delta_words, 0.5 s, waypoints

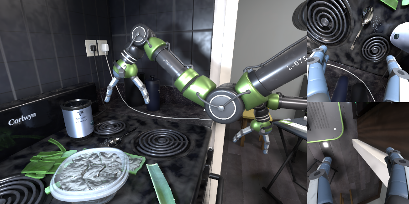R 471 493 788, -27 96 11, -88 -29 36, 126, tips 0 -75 146, 12 74 147, -12 74 147. L -107 199 659, -1 100 1, -100 -2 9, 126, tips 0 79 143, 12 -78 144, -12 -78 145. Camera 1254, -1 31 95, 100 3 0

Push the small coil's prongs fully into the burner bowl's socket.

R right 0i500500500m500500500 L right 28 up 20 near 17 tipright 1t500500500i500500500m500500500
